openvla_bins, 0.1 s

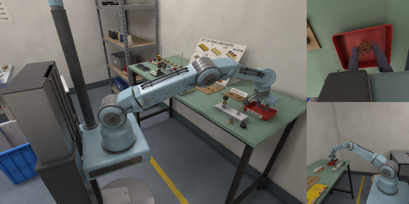R 577 17 892, 34 69 64, 54 41 -73, 32. Base. Camera 1386, -3 -86 -52

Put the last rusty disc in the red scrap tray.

130 132 131 128 128 128 96 128 128 128
